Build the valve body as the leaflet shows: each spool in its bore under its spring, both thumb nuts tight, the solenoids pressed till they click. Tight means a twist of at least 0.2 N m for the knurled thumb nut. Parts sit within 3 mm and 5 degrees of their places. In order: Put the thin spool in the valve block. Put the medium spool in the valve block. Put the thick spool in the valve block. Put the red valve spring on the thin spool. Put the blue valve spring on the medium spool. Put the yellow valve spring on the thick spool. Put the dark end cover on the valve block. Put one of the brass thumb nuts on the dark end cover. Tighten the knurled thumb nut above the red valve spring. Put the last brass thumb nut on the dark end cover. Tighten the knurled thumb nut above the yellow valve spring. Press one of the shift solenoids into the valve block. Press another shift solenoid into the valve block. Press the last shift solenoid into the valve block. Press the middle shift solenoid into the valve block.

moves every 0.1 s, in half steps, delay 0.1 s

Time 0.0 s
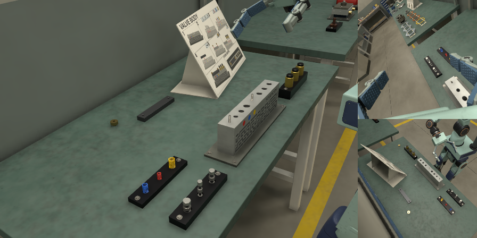C531 R541559440443547432437528572138e615461440

hold
B496498500
B485492500
B471485500
B459479500
B453476499
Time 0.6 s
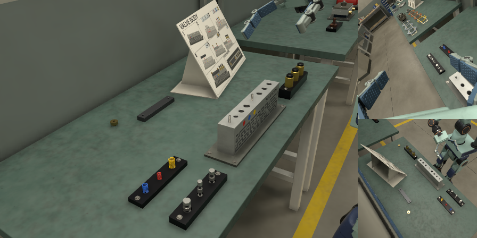C531 R547559438444547432437528572138e622461438

B454476499
B459479500
B469484500
B484492500
hold
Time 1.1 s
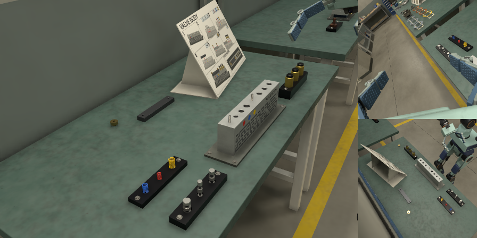C531 R573558428443547432437528572138e647461429

hold
hold
hold
hold
hold
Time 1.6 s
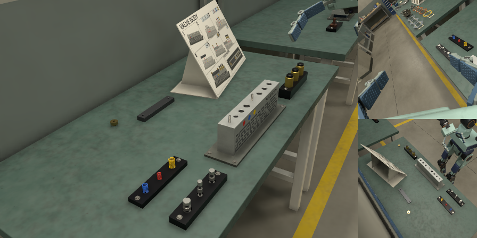C531 R573559428443547432437528572138e647461428

R482512496503504499460
R463524491505510498460
R442538484508514496460
R424550480508520494460
R412558478511524493460
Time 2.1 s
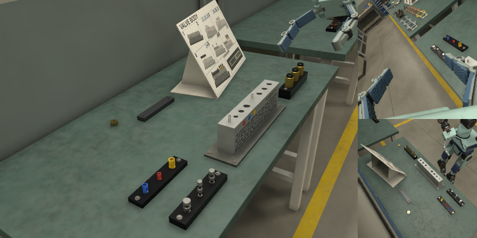C531 R563565426439551439443526578115e645461429

R410560477513524494460
R414562474513526494460
R418564469513528494460
R426566464515528494466
R436566459514528496500e431520478
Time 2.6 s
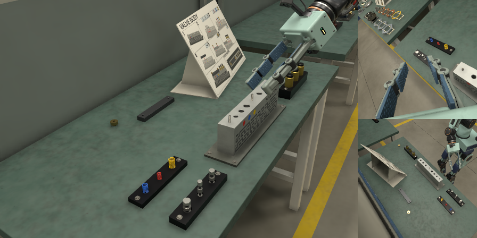C531 R539582418431560460464520591042e632464432

R443566457512528496500e423524460
R445566458512526496500e420530445
R455554465511522498500e433528443
R470538477509516499500e456522451
R480528485507512498500e470518434
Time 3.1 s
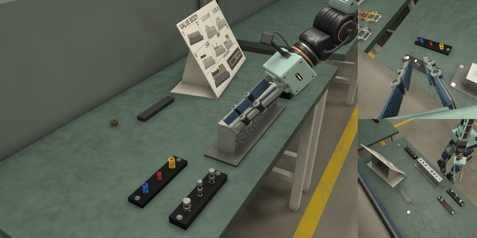C531 R525598408427566480484513598030e612471423

R481522487504510499500e477518407
R481518483504510499500e485522391
R481518483504510499500e490526389
R478518484504510499500e494534390
R471526479506512500500e497552370
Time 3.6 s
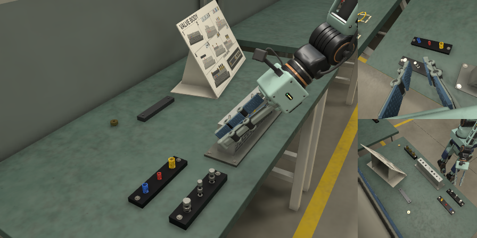C531 R520606404427568491495508600030e605477399

R465534473507514498500e502572353
R462536468509516499500e511586353
R464538469508516501500e514590374
R471542473506514500500e513586403
R479538482504510499500e508568435
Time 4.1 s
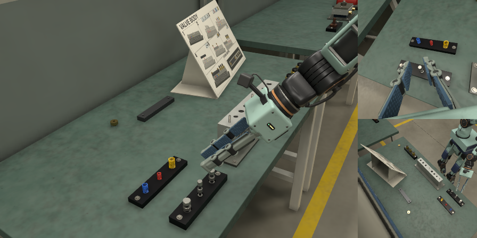C531 R510616397428569505509502600030e606496365

R490520492
hold
hold
hold
hold
hold
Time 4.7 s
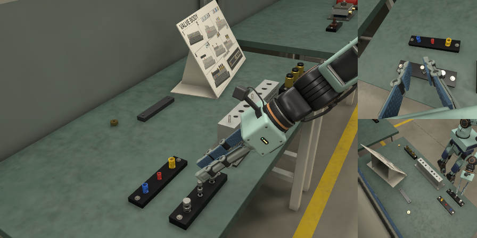C531 R508620396429570508512500599030e607505356

R499500502
R499502502
hold
R500500500
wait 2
R499510502
R496522505
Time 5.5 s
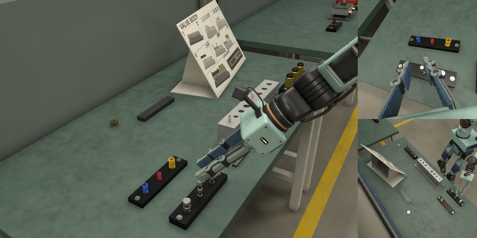C531 R508620396429570508512500599030e606505356

R494530506e489538483
R494530506
R495526502
R497522503
R499512504
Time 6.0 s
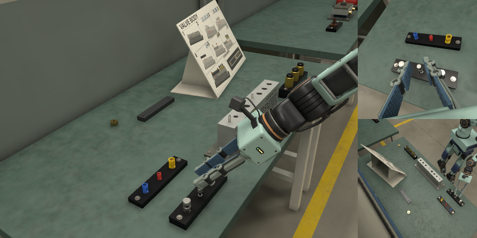C531 R507626397429570509512500599030e603513354

Re503512491
hold
R501500498502500501477
hold
hold
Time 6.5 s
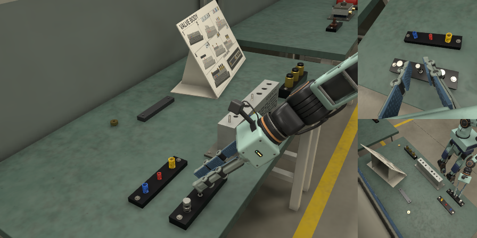C531 R507628398429569509512500599027e603516352

hold
hold
hold
hold
hold
R500480500e510494497
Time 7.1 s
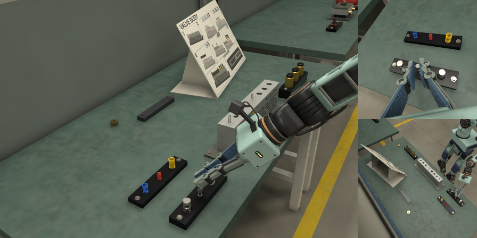C531 R507629398428569509512499599011e604516352

R501460503e521482495
R509444518500502500500e524470498
R517434538499504502500e523456508
R530436561499506502500e516446522
R540442580500506500500e509448529
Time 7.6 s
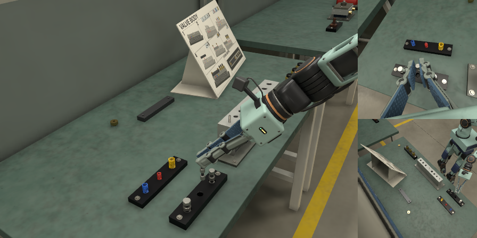C531 R509617402428569510513500599011e608509352

R546448588500508500500e505452534
R547454590499508502500e500456536
R546456592499508502500e499458540
R545456590500508500500e498458544
R546456592500508500500e497458546
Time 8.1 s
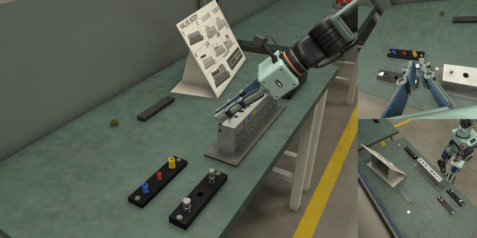C531 R522602427428568514520501598011e610496361

R545464590499508502500e492466546
R540492580499508502500e473494535
R533518569502506501500e454522522
R522528548e456532512
R514524528
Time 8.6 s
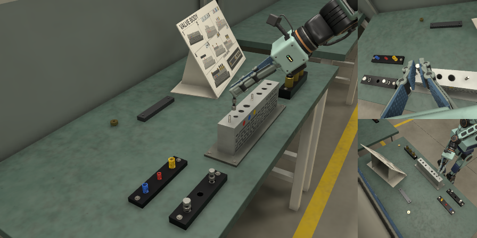C531 R533598447428568518526502597011e604491372

R507512511500502500500
R503504503
hold
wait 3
R498498499
hold
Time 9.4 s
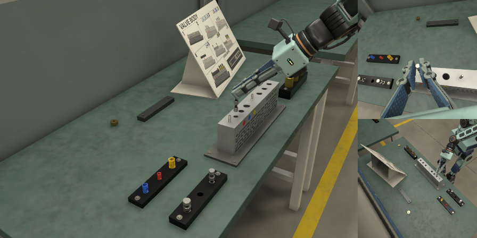C531 R535601451429568519527501596011e600495373

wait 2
R501502498
R501508498501500498500
R500512500
R500512500501500498500
R500510500
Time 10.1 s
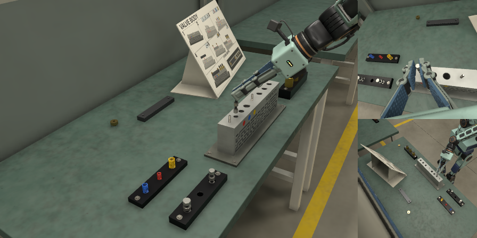C531 R535602450429568519527501596011e599496373

R500510500501500498500
R500512500
R500512500
R500510500
R502510501
